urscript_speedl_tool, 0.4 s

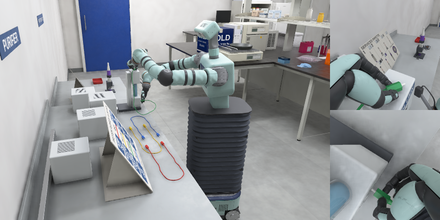R -160 684 1776, -4 33 -94, -12 94 33, 2, tips 14 29 90, 15 51 92, 5 38 54. L -206 442 1758, 19 76 62, 95 2 -31, 2, tips 15 -29 104, 14 -49 106, 5 -38 53. Base. Camera 1582, 0 39 92, 100 -1 0

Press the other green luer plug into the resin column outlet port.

speedl(in_tool([0.007, 0.002, 0.000, 0.00, 0.69, 0.00]), a=5) # right
rq_move(255) # right
set_thumb([-0.001, -0.003, 0.002]) # right
set_index([0.000, 0.003, 0.003]) # right
set_middle([0.000, 0.000, 0.000]) # right
speedl(in_tool([0.000, 0.000, 0.000, 0.00, 0.00, 0.00]), a=5) # left
rq_move(254) # left
set_thumb([0.000, 0.000, 0.000]) # left
set_index([0.000, 0.000, 0.000]) # left
set_middle([0.000, 0.000, 0.000]) # left
set_base([0.000, 0.000, 0.000])
